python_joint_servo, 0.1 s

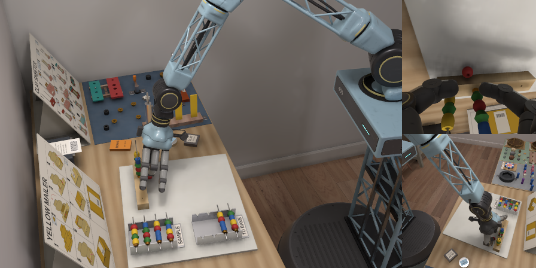R joints 18 53 17 99 -15 15 -85, 816 -28 53, 27 13 -95, 0 99 14, 30, tips 0 -28 158, 30 125 157, 0 26 160, -30 125 157. Torso joints 584. Camera 841 1237 1228, -12 -76 -63, -99 16 0
arm.servo_j([0.317, 0.932, 0.302, 1.724, -0.253, 0.260, -1.483])
arm.gripper.move(0.030)
arm.move_thumb(0.000, -0.028, 0.158)
arm.move_index(0.030, 0.125, 0.157)
arm.move_middle(0.000, 0.026, 0.160)
arm.move_ring(-0.030, 0.125, 0.157)
torso.move(0.584)

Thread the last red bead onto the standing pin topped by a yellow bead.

arm.servo_j([0.311, 0.952, 0.292, 1.723, -0.259, 0.230, -1.481])
